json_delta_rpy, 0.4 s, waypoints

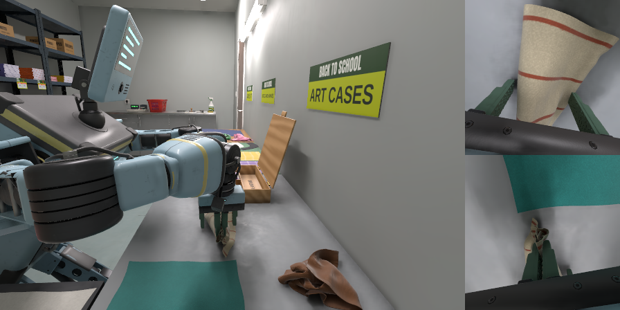R 536 -183 56, 0 11 -99, -99 -13 -1, 3. L 531 -70 19, 2 -11 -99, 99 12 1, 88. Base. Camera 524 -751 398, 7 97 -23, 100 -6 2

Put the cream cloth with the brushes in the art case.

{"right": {"position": {"x": -0.1, "y": 0.0, "z": -0.1}, "rotation": {"roll": -0.1, "pitch": 0.0, "yaw": 0.0}, "grip": 0.04}, "left": {"position": {"x": 0.0, "y": -0.2, "z": -1.4}}, "base": {"forward": 0.1, "left": 0.1, "turn_left": 0.0}}
